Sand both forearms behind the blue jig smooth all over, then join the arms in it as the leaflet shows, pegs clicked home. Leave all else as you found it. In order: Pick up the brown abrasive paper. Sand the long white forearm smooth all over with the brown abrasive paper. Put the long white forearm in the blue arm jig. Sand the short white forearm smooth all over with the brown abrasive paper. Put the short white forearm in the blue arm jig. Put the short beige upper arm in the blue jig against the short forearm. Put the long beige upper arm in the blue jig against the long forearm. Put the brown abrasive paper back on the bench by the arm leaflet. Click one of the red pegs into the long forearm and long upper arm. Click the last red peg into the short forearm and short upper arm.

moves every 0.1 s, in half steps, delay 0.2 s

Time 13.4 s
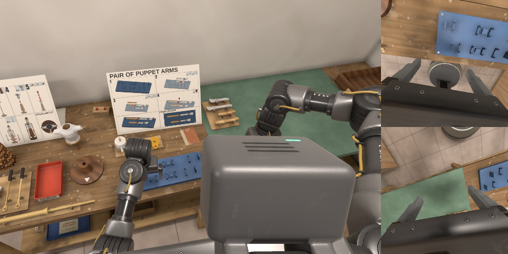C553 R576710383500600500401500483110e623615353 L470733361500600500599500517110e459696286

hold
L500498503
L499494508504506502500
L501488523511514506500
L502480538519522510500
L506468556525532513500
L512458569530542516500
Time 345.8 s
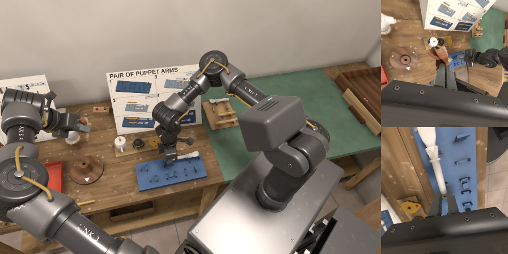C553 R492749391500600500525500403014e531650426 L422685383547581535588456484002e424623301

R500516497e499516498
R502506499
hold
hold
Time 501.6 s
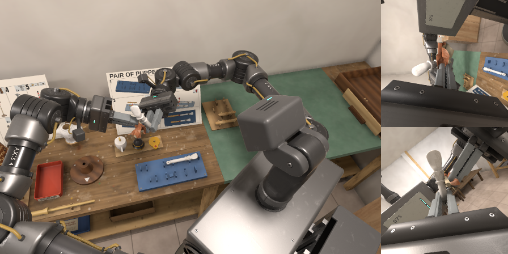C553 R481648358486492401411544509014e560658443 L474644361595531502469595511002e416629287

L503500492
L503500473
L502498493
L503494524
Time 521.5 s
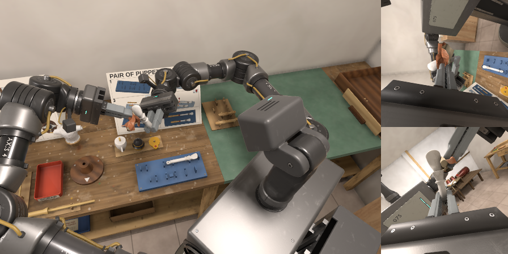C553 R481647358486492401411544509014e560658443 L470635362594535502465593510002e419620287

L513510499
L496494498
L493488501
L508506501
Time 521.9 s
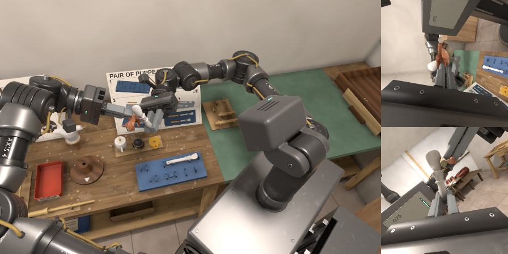C553 R481647358486492401410544509014e560658443 L470635361594535502465593510002e419619287

L513510499
L496494498
L493490501
L508506501
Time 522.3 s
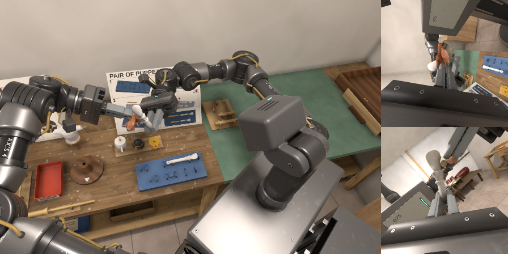C553 R481647358486492401410544509014e560658443 L471635361594535502465593510002e419620287

L513510499
L496492498
L493490501
L508508501
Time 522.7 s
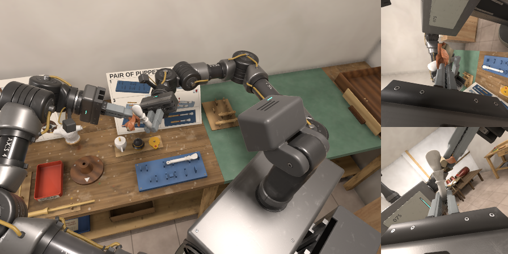C553 R481647358486492401410543509014e560658443 L470635361594535502465593510002e419620287

L513512499
L496492498
L493488501
L508506501
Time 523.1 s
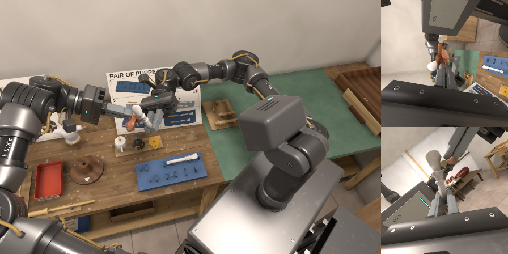C553 R481647358486492401410544509014e560658443 L471635361594535502465593510002e419620287

L513512499
L497494500
L494488500
L508506501
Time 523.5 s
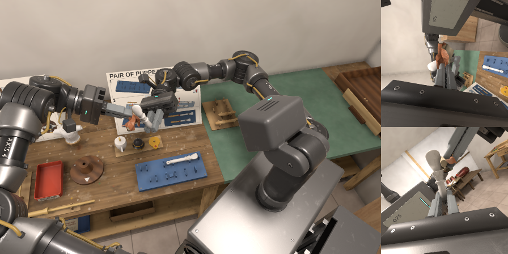C553 R481647358486492401410544509014e560658443 L471635361594535502465593510002e419620287

L510510499
L494494500
L494488500
L510506499
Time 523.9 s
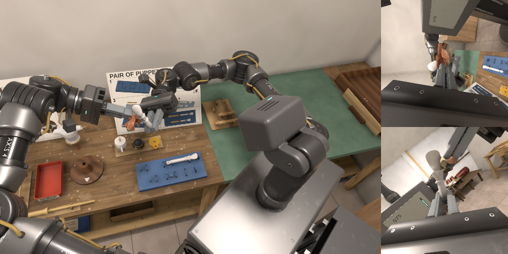C553 R481647358486492401410544509014e560658443 L470635361594535502465593510002e419619287

L513510499
L496494498
L493490501
L508506501
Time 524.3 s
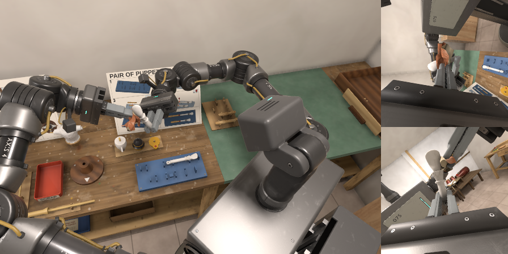C553 R481647358486492401410543509014e560658443 L471635361594535502465593510002e419620287

L516514500
L506506500
L496496501
hold
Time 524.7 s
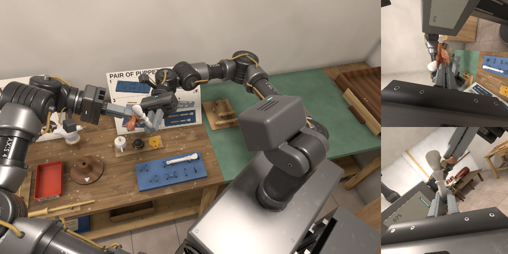C553 R482648358486492401410543509014e560658443 L471636361594534502466593510002e419620287

L500496500
hold
hold
L500500500
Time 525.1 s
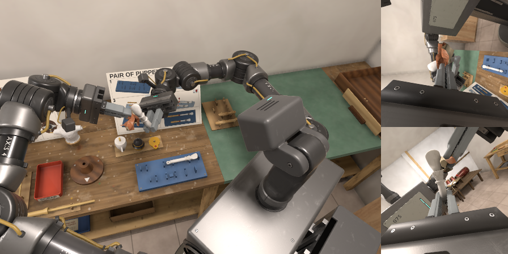C553 R481647358486492401410544509014e560658443 L471635361594535502465593510002e419619287

L504504499
hold
L496492498
L492484499
L503496500
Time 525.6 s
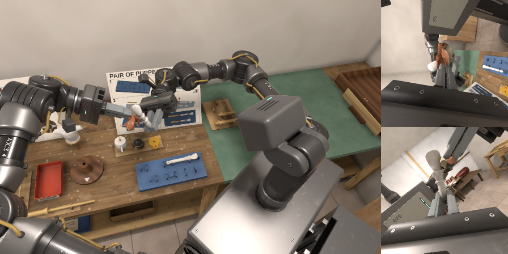C553 R481648358486492401411544509014e560658443 L471636361594534502465593510002e419620287

L514514501
L504504499
L492490499
L500496500
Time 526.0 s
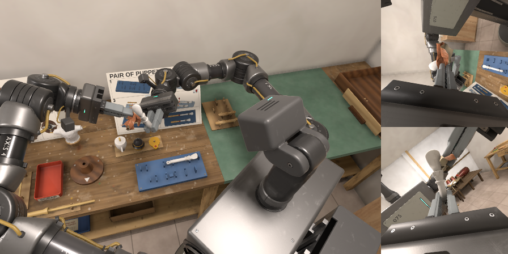C553 R482648358486492401410543509014e560658443 L471636361594535502465593510002e419620287

L514512501
L506502500
L492488499
L500496500
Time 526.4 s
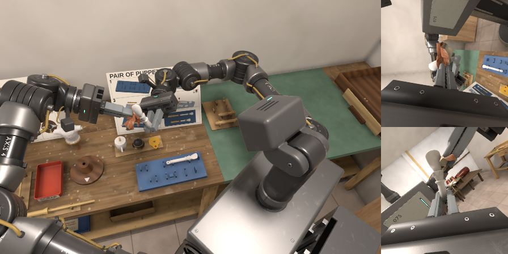C553 R482648358486492401410543509014e560658443 L471636361594535502465593510002e419620287

L513512499
L504504499
L492490499
L500496500
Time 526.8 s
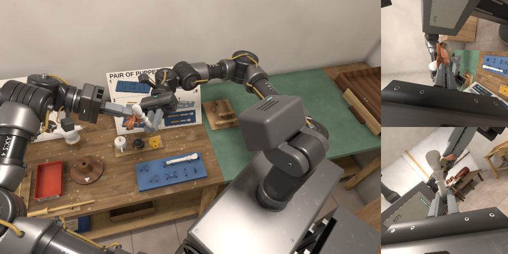C553 R482648357486492401410543509014e560658443 L471636361594535502465593510002e419620287

L514512501
L506504500
L492490499
L500496500
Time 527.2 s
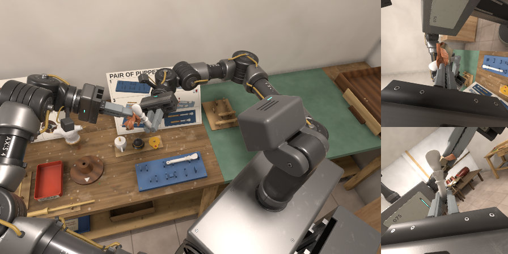C553 R482648358486492401410543509014e560658443 L471636361594535502465593510002e419620287

L513512499
L504504499
L492488499
L500496500
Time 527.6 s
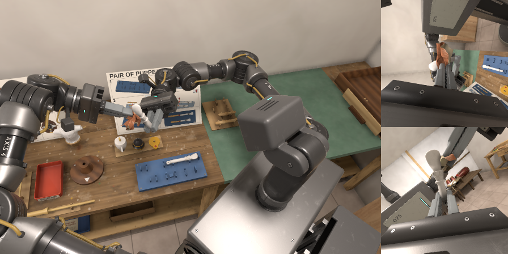C553 R482648358486492401410543509014e560658443 L471636361594535502465593510002e419620287

L514512501
L506504500
L492490499
L500496500
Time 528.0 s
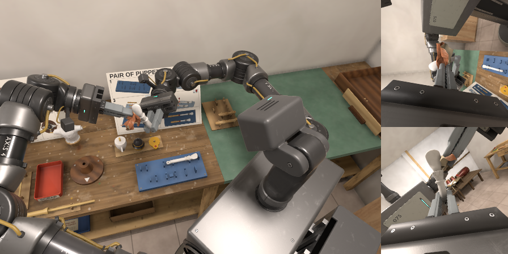C553 R482648358486492401410543509014e560658443 L471636361594535502465593510002e419620287

L513512499
L504504499
L492490499
L500496500
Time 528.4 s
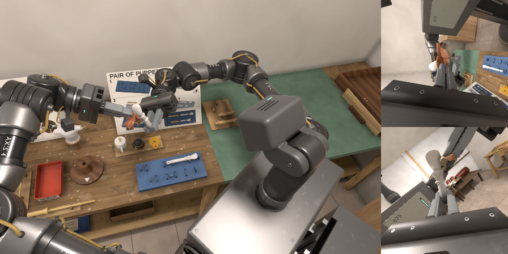C553 R482648358486492401410543509014e560658443 L471636361594535502465593510002e419620287

L514512501
L506504500
L492488499
L500496500
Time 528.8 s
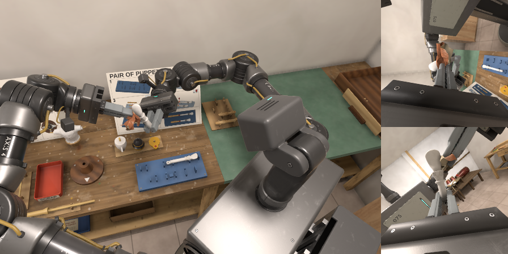C553 R482648358486492401410543509014e560658443 L471636361594535502465593510002e419620287

L516514500
L511512501
L498500501
L494494500
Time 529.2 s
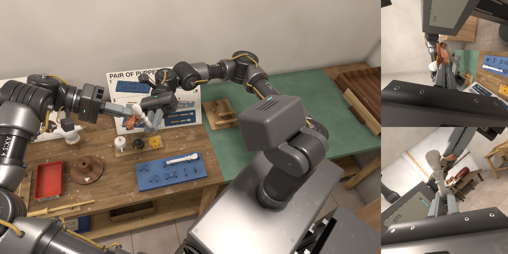C553 R482648358486492401410543509014e560658443 L471636361594535502465593510002e419621287

hold
hold
hold
R497502503 L494500502502502499500
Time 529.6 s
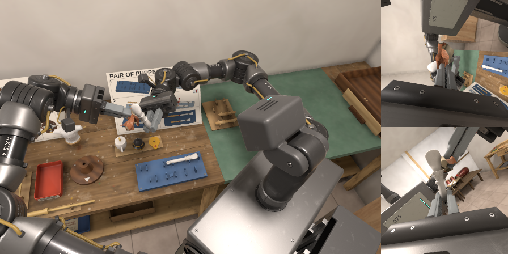C553 R481647358486492401411544509014e560658443 L471635361594535502465593510002e419619287

R483506517500508497500 L469506519500510497500
R465508533503518495500 L444514536500516494500
R456510547503524495500 L432522544493508492500
R453510549503524495500 L436526540486494491500
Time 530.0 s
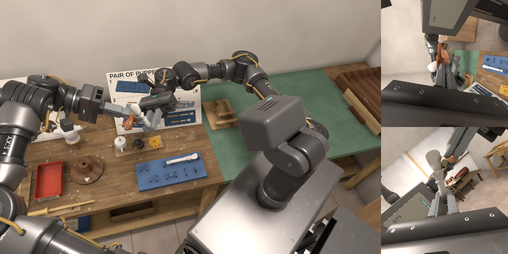C553 R479648359482492402412545512014e561658443 L467636363594534499467594512002e423616293

R452510545503522495500 L443524529478480490500
R449508539503522495500 L451518519472470490500
R451508541503524495500 L458514516468464491500
R453510544502524493500 L466508519467460492500
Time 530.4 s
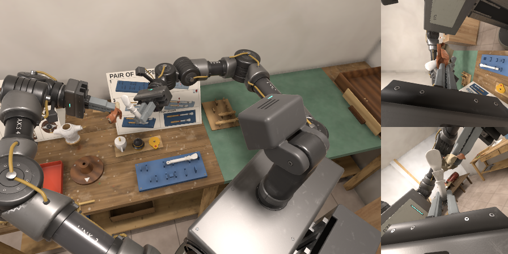C553 R470650369467496406416548527014e562657443 L455640371596528501472596501002e424619299

R456510547503524495500 L473506521464456495500
R453510546505524493500e500486500 L474502522461454495500
R452508545505524493500e497484500 L476498521462456496500
R452508542502524493500e494486500 L477496525463458498500
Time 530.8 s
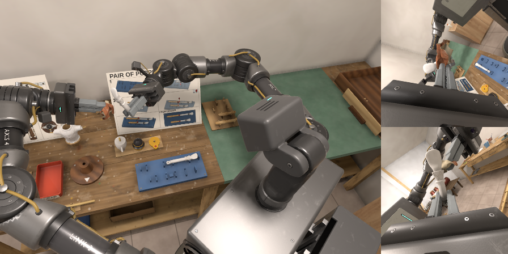C553 R460652377453499412424551540014e562656444 L448642374594525522481594471002e420624294

R454510545503522495500e493492498 L478494530465462499500
R459510544503522495500e492490499 L482494534467466499500
R471506531e495494497 L498492525470468502500
R489504512500508497500 L512490511476468503500
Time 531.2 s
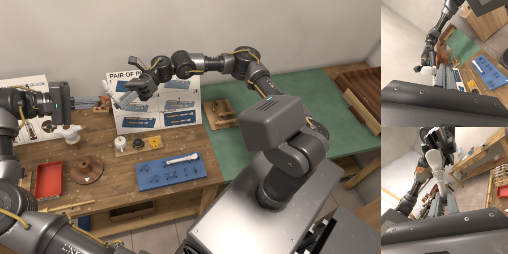C553 R451654386440503420433553553014e560653443 L444642379586531540495584446002e419627293

R497498500500502500500 L511490498486476505500
L503494495496488501500
hold
hold
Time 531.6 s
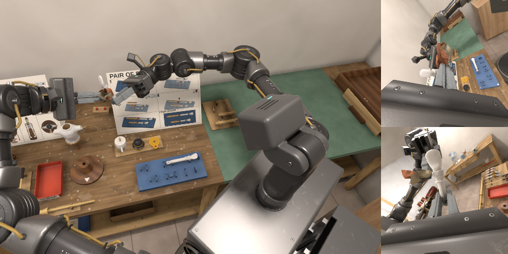C553 R448654389436504423437553556014e560653443 L445640382577539550504575434002e417631290

hold
R503500500 L502500499
hold
hold
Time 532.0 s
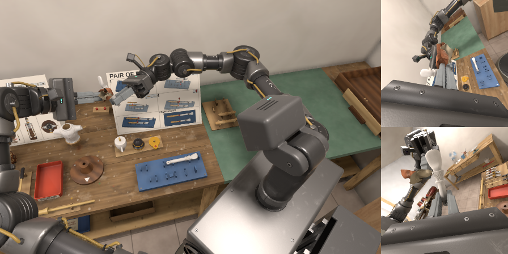C553 R448655389436504423437553556014e560653443 L445640382577538550505575435002e417632290

hold
hold
R526514509506500495500 L467486481497498500500e501464480
R558530521514500488500 L439478463493494498500e504442468
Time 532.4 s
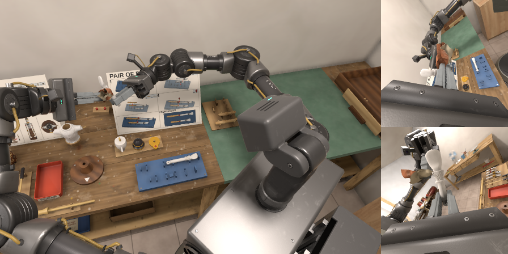C553 R448655389436504423437553556014e560653443 L445640381577538550505576435002e417632289

R608552538525502480500 L438496469478480493500e499462469
R647570550533502474500 L467534492460468487500e492508478
R673584561537502470500 L484562512447458482500e488534489
R680590566538500467500 L489572521443454481500e489540496
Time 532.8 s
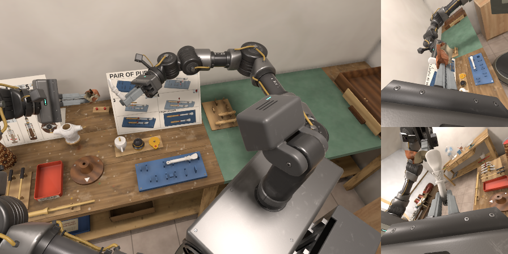C553 R462662393436519426442552563014e578647448 L435639377575541553513568428002e416626284

R681590567539500466500 L489576521443452481500e493532501
R680588566541502464500 L489576518443452481500e497524505
R681586565541502464500 L488572513443452481500e501512510
R683586566541502464500 L489570512443452481500e505504517
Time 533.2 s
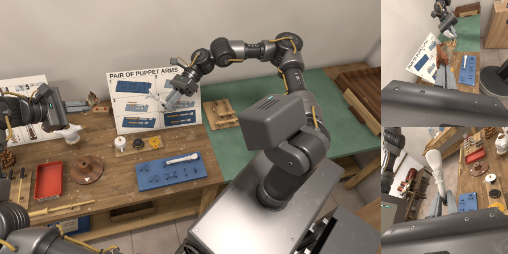C553 R497679407442549435454545576014e607639447 L433653380564553556544535417002e415632284

R684586570541500464500 L486570512443452481500e508492522
R684586570541500464500 L482570510443452481500e513488533
R684586570539502463500 L476566505443452481500e517480538
R682584572539502463500 L473564502443452481500e521478543
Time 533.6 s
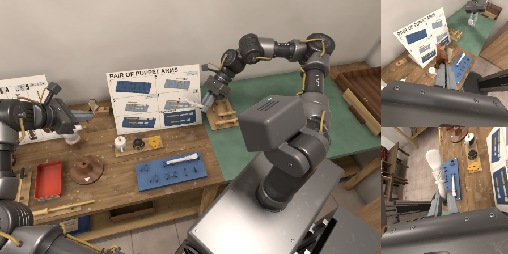C553 R532696420455576454464532588014e629639441 L430667383554566553572497431002e416632289

R672582578539502466500 L472562498443452481500e528476553
R651578588536502468500 L475558498447456482500e533476559
R603570615532502472500 L479546500457464487500e530482553
R549562641526502478500 L484530500471476491500e524488540
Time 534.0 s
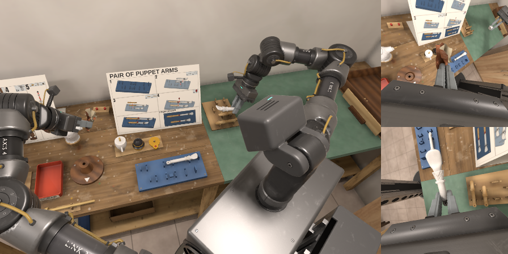C553 R566712434472593476471516594014e645645433 L425680383548577542587465464002e421628299

R495554667520500483500 L489516499485488495500e513494521
R461552683517500486500
R447550685514502488500
R449558667513502491500 L500500500500500500500
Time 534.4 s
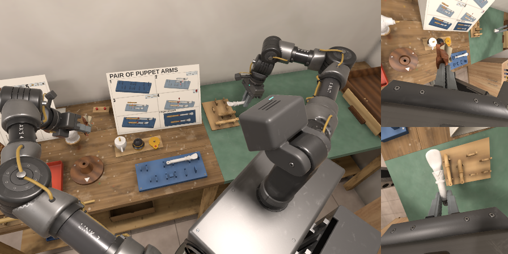C553 R574724462485598490473506596014e632643440 L423685383547581535588455484002e425626304

R464576617512500495500
R480592562
R493584522
R497560508
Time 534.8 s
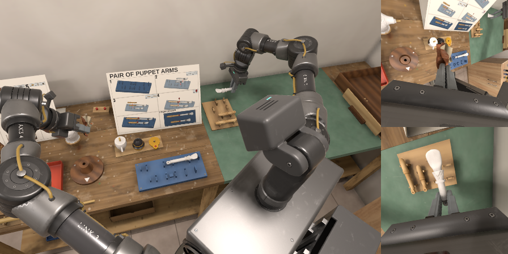C553 R566737489491599496474502596014e608647448 L422685383547581534588455484002e425626304

R498532501503500500500
hold
hold
hold
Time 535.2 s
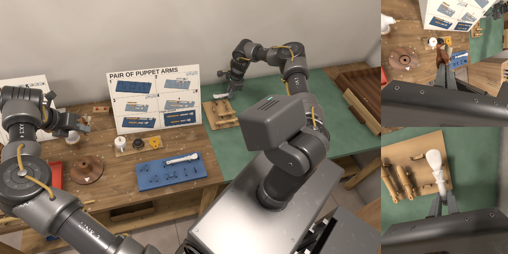C553 R566747491491600497474500596014e606651448 L423685383547581534588455484002e425626304

hold
R500522500
R500544500
R500548500
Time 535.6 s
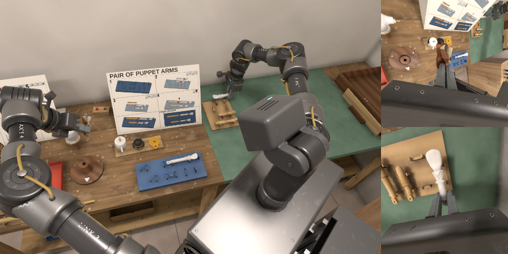C553 R565748491491600498474500596014e605652448 L422685383547581534588455484002e425626304

R498530501
R500514500
R502508499
hold
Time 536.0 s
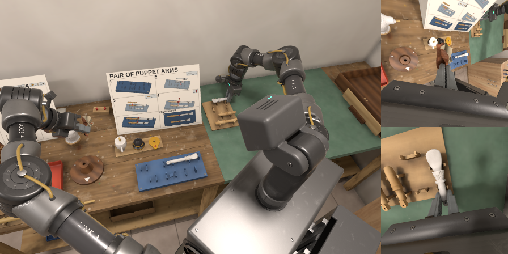C553 R565756491491600497474500596014e603656448 L422685383547581534588455484002e425626304

hold
hold
R500500500500500500512
hold
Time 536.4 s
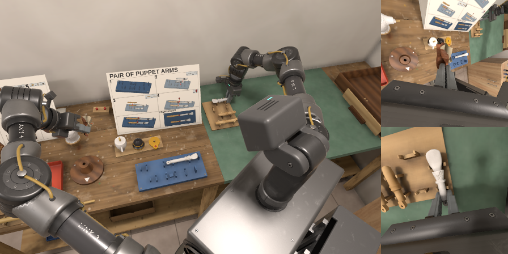C553 R566756491491600498474500596014e603656448 L422685383547581534588455484002e425626304

hold
hold
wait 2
R502482499
R503464500500500497500
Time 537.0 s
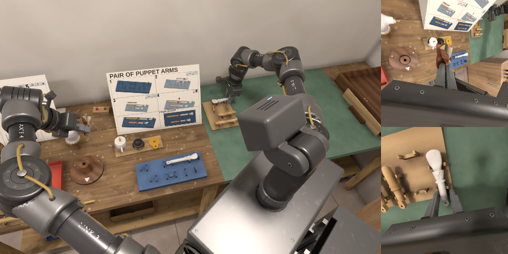C553 R565756491491600498474500596026e603656448 L422685383547581534588455484002e425626304

R507440502502500493500
R511430501504500489500
R511434501502502487500
R511452501502502487500
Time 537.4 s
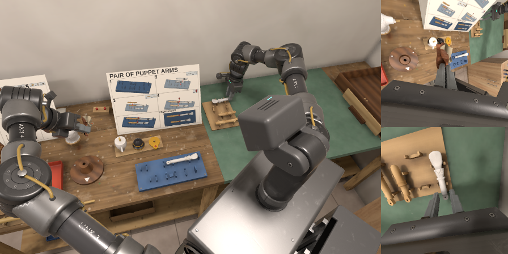C553 R567746491494600499474499596026e605650448 L422685383547581534588455484002e425626304

R504474502
hold
hold
R503500500
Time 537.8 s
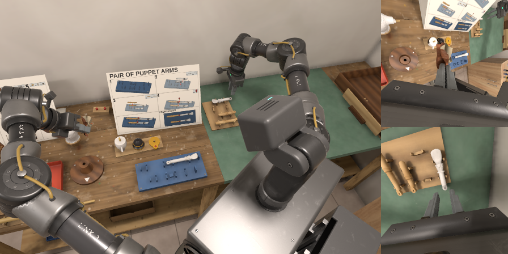C553 R568740491500600500475500597026e604647448 L422685383547581534588455484002e425626304

hold
hold
hold
R500520497507500502500
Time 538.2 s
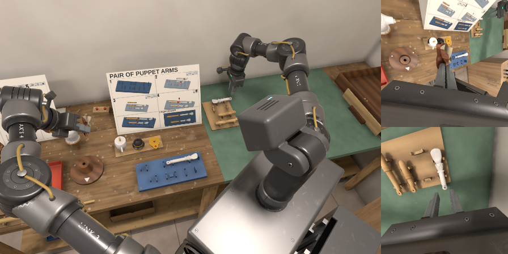C553 R568740492500600500475500597026e604647448 L422685383547581534588455484002e425626304

R500540497515500502500
R503556497518500505500
R500558500515500505500
R501548502
R498534501504500502500
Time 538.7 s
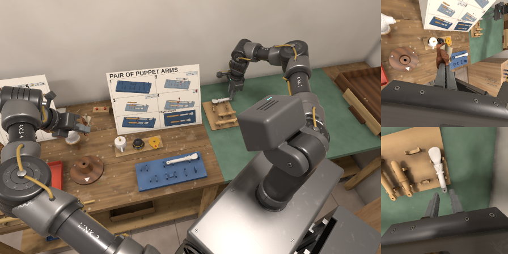C553 R568748491498600509475491596026e610651447 L422685383547581534588455484002e425626304

R498516501
hold
hold
hold
